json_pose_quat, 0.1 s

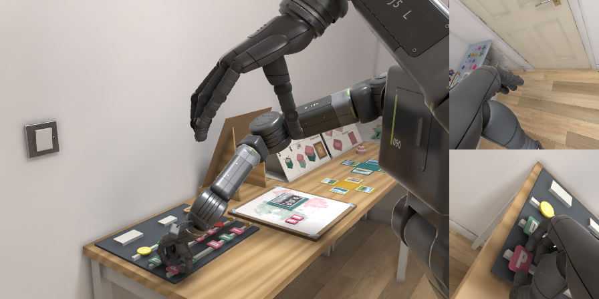R 556 -177 15, -1 1 -100, 77 -64 -1, 20, tips 16 21 107, 17 70 108, 6 44 68, -10 40 61, -21 40 54. L 419 286 494, 0 0 -100, -100 0 0, 96, tips 15 12 123, 21 -106 124, 4 -106 125, -13 -107 122, -28 -104 102. Base. Camera 473 798 609, -4 -96 -27, -100 5 0
{"right": {"position": [0.556, -0.177, 0.015], "rotation": [0.004, -0.905, -0.425, 0.001], "gripper": 0.020, "thumb": [0.016, 0.021, 0.107], "index": [0.017, 0.070, 0.108], "middle": [0.006, 0.044, 0.068], "ring": [-0.010, 0.040, 0.061], "little": [-0.021, 0.040, 0.054]}, "left": {"position": [0.419, 0.286, 0.494], "rotation": [0.001, 0.707, -0.707, 0.001], "gripper": 0.096, "thumb": [0.015, 0.012, 0.123], "index": [0.021, -0.106, 0.124], "middle": [0.004, -0.106, 0.125], "ring": [-0.013, -0.107, 0.122], "little": [-0.028, -0.104, 0.102]}, "base": [0.000, 0.000, 0.000]}

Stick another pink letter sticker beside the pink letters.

{"right": {"position": [0.556, -0.177, 0.017], "rotation": [0.004, -0.906, -0.424, 0.001], "gripper": 0.005, "thumb": [0.017, 0.025, 0.106], "index": [0.018, 0.063, 0.105], "middle": [0.006, 0.044, 0.066], "ring": [-0.010, 0.041, 0.058], "little": [-0.021, 0.040, 0.053]}}
